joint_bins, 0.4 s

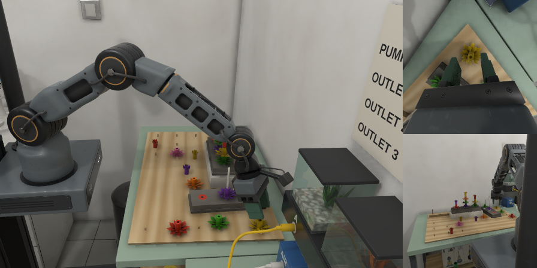R joints 20 50 75 -10 35 -157, 640 -231 72, 30 -21 -93, -59 -81 0, 42. Torso joints 521. Base. Camera 386 -848 613, 14 88 -45, 99 -14 3

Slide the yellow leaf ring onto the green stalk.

130 148 108 129 127 125 60 128 128 128 128
